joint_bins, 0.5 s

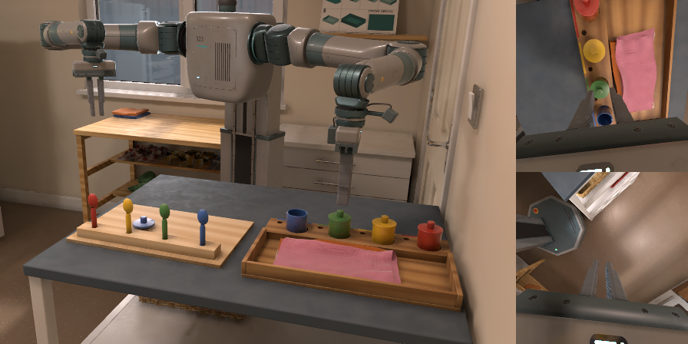R joints 88 59 -83 138 93 -94 19, 416 -264 189, 0 0 -100, 87 -49 0, 16. L joints 69 84 -72 91 88 -87 115, 483 661 124, 0 0 -100, 94 33 0, 36. Torso joints 768. Base. Camera 1456 1062 505, -80 -52 -30, -55 83 3

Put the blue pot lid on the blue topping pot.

128 128 129 128 129 128 128 33 135 101 127 145 121 120 167 71 127 128 128 128
